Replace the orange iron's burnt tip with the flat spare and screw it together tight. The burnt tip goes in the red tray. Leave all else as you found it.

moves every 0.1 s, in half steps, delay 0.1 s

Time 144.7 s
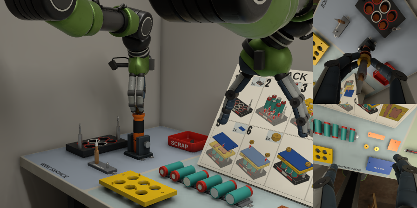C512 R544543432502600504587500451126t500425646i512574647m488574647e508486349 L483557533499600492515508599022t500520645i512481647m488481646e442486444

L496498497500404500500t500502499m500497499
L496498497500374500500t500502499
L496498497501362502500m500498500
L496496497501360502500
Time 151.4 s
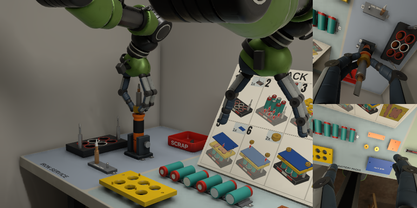C512 R544543432502600504587500451126t500425646i512574647m488574647e508486349 L482558533507600494416509554019t500518643i512483646m488482645e450480453

L497494495502568499500t500471484i500527487m500523489
L497494495502554499500
L498494496502544499500
L498496496502530499500
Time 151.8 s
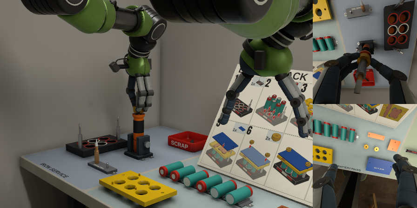C512 R544543432502600504587500451126t500425646i512574647m488574647e508486349 L483557533504600492453509588019t500518643i512481646m488483645e447483448

hold
Lt500471485m500521490
hold
hold
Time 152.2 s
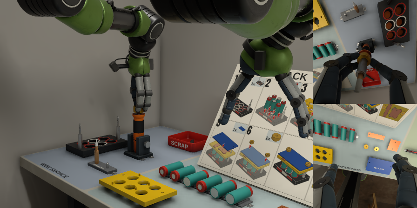C512 R544543432502600504587500451126t500425646i512574647m488574647e508486349 L484557533503600492465508593018t500518643i512480646m488485645e446484447

L495496494500542500500
L495496494500578500500i500529486m500520491
L495496494500576500500
hold
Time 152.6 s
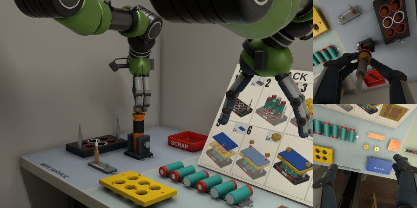C512 R544543432502600504587500451126t500425646i512574647m488574647e508486349 L484557533502600492482508598017t500518643i512480646m488487644e444485445

L489496496500518500500i500531485m500516492
Lm500513493
hold
hold
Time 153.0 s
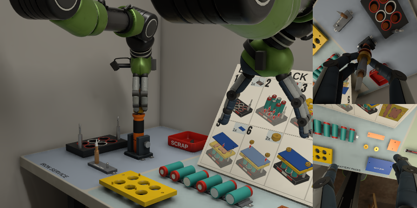C512 R544543432502600504587500451126t500425646i512574647m488574647e508486349 L485557533500600492502508600015t500517643i512479646m488490644e443486444

Lt500485494i500517494m500506497
L487496495501500502500t500501500i500501500m500501500
Lt500502500i500499500m500499500
Lt500503500i500498500m500498500
Lt500502500i500497500m500497500
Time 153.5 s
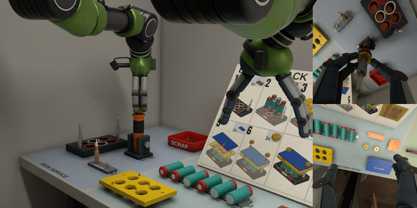C512 R544543432502600504587500451126t500425646i512574647m488574647e508486349 L484557533500600492502508600021t500520643i512477647m488487645e443486444

Lt500508501i500492500m500487500
Lt500520501i500485500m500476500
Lt500530501i500478500m500465499
Lt500522501i500481500m500471500
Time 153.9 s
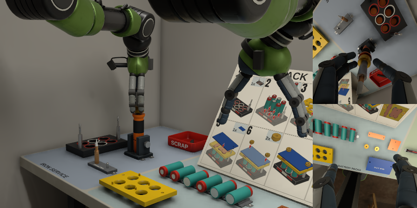C512 R543543432503600504587500451126t500425646i512574647m488574647e508486349 L482557533500600492502508600046t500532645i512468647m488471646e442486444

Lm500486501
Lm500498501
hold
hold
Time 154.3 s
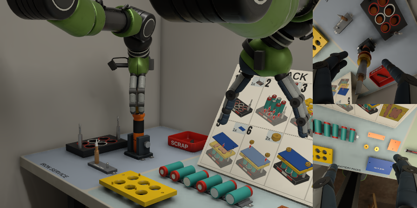C512 R544543432502600504587500451126t500425646i512574647m488574647e508486349 L483557533500600492502508600081t500549645i512453647m488450646e443486444

hold
L499490498
L501476497
L501452497
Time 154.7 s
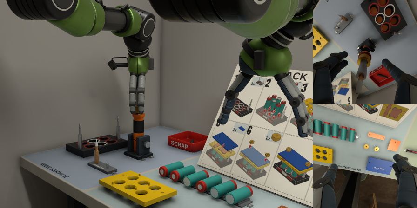C512 R544543432503600504587500451126t500425646i512574647m488574647e508486349 L483557533500600492502508600080t500549645i512452647m488452647e443486444

L500426496
L498408496
L498400496
L497406495502500499500
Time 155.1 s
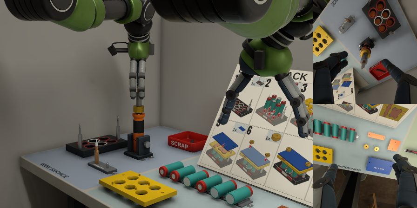C512 R544543432502600504587500451126t500425646i512574647m488574647e508486349 L483545533500600492502508600080t500549645i512452647m488452647e442486443

L496422491509500496500
L491436478518500491500
L482446458527500487500
L472450442532500484500
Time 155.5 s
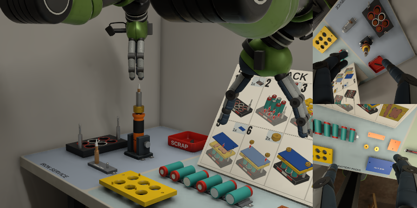C512 R544543432502600504587500451126t500425646i512574647m488574647e508486349 L482532532503600498503501600080t500549645i512452647m488452647e441487440

L468456433536498482500
L469466437532498484500
L476476451525500488500
L487486469516500492500
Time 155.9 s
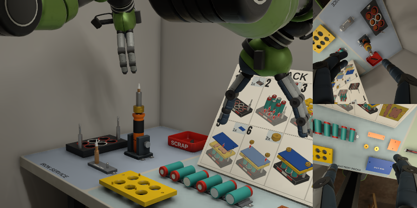C512 R544543431502600504587500451126t500425646i512574647m488574647e508486349 L478526523511598516501484599080t500549645i512452647m488452647e432493422

hold
L496498493
L498498496
hold
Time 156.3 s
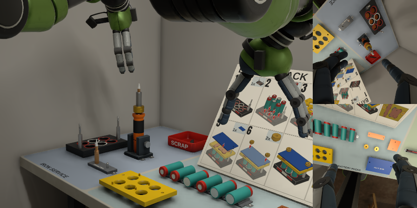C512 R544543432502600504587500451126t500425646i512574647m488574647e508486350 L477524520515596523500477597080t500549645i512452647m488452647e428493415

hold
hold
hold
hold
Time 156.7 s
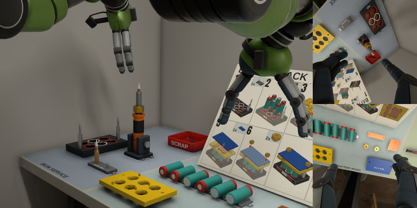C512 R544543432502600504587500451126t500425646i512574647m488574647e508486349 L476524519515596523500477597080t500549645i512452647m488452647e428493415

hold
hold
hold
hold
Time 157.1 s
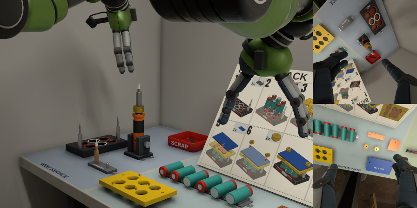C512 R544543432502600504587500451126t500425646i512574647m488574647e508486349 L476524519515596523500477597080t500549645i512452647m488452647e428493415

hold
hold
hold
hold
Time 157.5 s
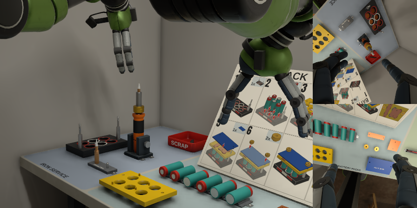C512 R544543432502600504587500451126t500425646i512574647m488574647e508486349 L476524519515596523500477597080t500549645i512452647m488452647e428493415

done
